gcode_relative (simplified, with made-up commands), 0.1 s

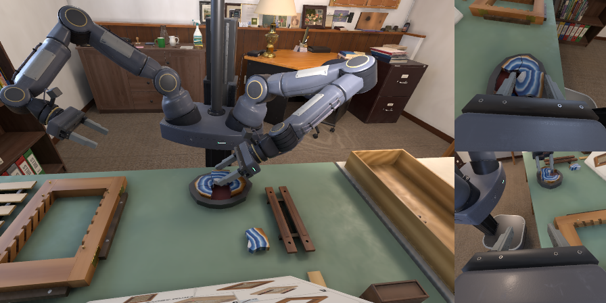R 396 -317 919, -13 82 -55, 99 16 1, 72. L 426 93 851, 22 -79 -57, -96 -28 1, 59. Base. Camera 930 161 1308, -81 -8 -59, -13 99 4

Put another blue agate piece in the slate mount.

T2 G91 G1 X0.8 Y0.4 Z-2.0 A0.0 B0.0 C0.0 S49.4
